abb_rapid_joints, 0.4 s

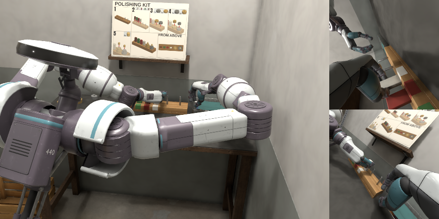R joints -47 121 79 89 127 -32 -40, 882 -249 909, 24 29 -93, 60 71 38, 25, tips 21 35 153, 30 80 155, 5 81 154. L joints 140 29 -121 108 -4 -51 35, 899 -15 899, 94 25 -24, -26 96 -3, 25, tips 21 -35 153, 30 -80 155, 6 -81 154. Torso joints 275. Base. Camera -619 -655 1582, 84 33 -43, 37 -93 3
T_ROB_R: MoveAbsJ [-47.0,121.5,79.2,89.4,127.4,-31.7,-39.8], vmax, fine, tool0;
T_ROB_R: g_MoveTo 24.9;
T_ROB_R: Set_thumb [21.3,35.4,153.2];
T_ROB_R: Set_index [29.7,80.4,154.7];
T_ROB_R: Set_middle [5.4,81.0,154.1];
T_ROB_L: MoveAbsJ [139.7,29.1,-120.7,107.8,-3.8,-51.3,35.5], vmax, fine, tool0;
T_ROB_L: g_MoveTo 24.9;
T_ROB_L: Set_thumb [21.2,-34.9,152.5];
T_ROB_L: Set_index [30.1,-79.6,154.8];
T_ROB_L: Set_middle [5.9,-80.7,154.2];
Set_torso [275.1];
Set_base [0.0,0.0,0.0];

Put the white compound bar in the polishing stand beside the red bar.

T_ROB_R: Set_thumb [21.3,35.5,153.2];
T_ROB_R: Set_middle [6.1,81.7,154.0];
T_ROB_L: MoveAbsJ [138.7,29.0,-120.6,107.5,-4.8,-51.5,35.6], vmax, fine, tool0;
T_ROB_L: g_MoveTo 10.3;
T_ROB_L: Set_thumb [23.2,-51.2,148.3];
T_ROB_L: Set_index [29.7,-67.4,151.4];
T_ROB_L: Set_middle [6.0,-75.8,152.6];
Set_base [0.1,0.0,0.0];
